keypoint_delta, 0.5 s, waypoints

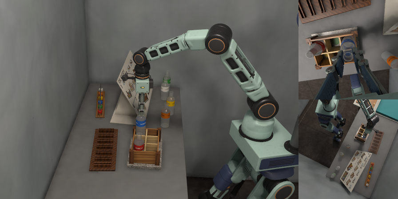R -5 897 1397, 0 100 0, -6 0 100, 23. Base. Camera 1110, 2 51 86, 100 -4 0

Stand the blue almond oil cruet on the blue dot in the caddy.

R501551500498500523501500478
